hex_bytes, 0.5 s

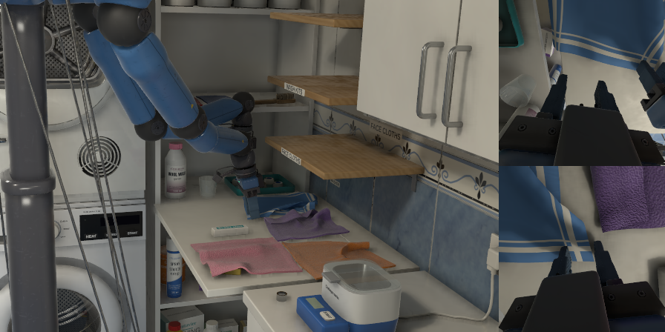R 34 658 1982, 20 98 5, 23 1 -97, 37. L -9 570 2133, 0 100 -1, 15 -1 -99, 44. Base. Camera 677, 1 25 97, 100 -3 0

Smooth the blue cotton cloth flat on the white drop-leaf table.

800806819800800800B8580080080080080080086F800800800
